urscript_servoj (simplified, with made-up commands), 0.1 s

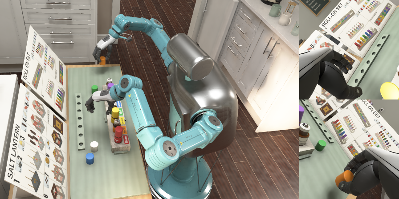R joints 131 84 -86 120 93 -73 19, 504 -342 119, 6 3 -100, 94 34 7, 26, tips 15 26 124, 21 67 125, 4 68 125. L joints 123 34 -75 109 76 -85 56, 558 76 154, 7 -3 -100, -93 35 -7, 49, tips 15 -15 124, 21 -79 125, 4 -78 125. Torso joints 136. Base. Camera 641 880 996, -25 -69 -68, -97 22 13
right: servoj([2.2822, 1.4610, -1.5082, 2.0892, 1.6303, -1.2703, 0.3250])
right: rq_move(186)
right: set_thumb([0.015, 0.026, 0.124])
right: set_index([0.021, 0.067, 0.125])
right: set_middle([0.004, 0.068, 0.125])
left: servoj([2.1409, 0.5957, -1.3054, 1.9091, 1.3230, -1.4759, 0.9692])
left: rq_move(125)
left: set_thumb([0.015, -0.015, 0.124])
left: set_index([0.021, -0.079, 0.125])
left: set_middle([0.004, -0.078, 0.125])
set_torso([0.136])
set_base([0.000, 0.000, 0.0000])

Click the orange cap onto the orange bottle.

right: servoj([2.4083, 1.3345, -1.5488, 2.1113, 1.6454, -1.3260, 0.4832])
right: rq_move(225)
right: set_thumb([0.016, 0.036, 0.122])
right: set_index([0.021, 0.060, 0.124])
right: set_middle([0.004, 0.064, 0.124])
left: servoj([2.1040, 0.7292, -1.2914, 1.8950, 1.3447, -1.4328, 0.8245])
left: set_thumb([0.015, -0.014, 0.124])
left: set_index([0.022, -0.080, 0.125])
